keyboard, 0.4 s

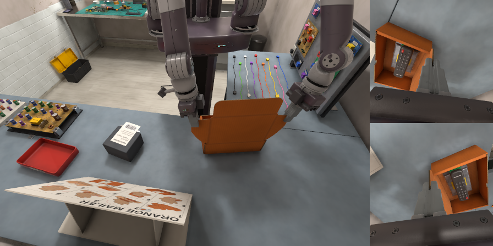R 29 463 411, 21 98 -5, 18 1 98, 2. L 366 465 433, -20 98 -7, 31 0 -95, 2. Base. Camera 659, -1 75 66, 100 2 0

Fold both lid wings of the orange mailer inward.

R> d15 f1 w27 e32 x2 L> a18 w25 q32 x2
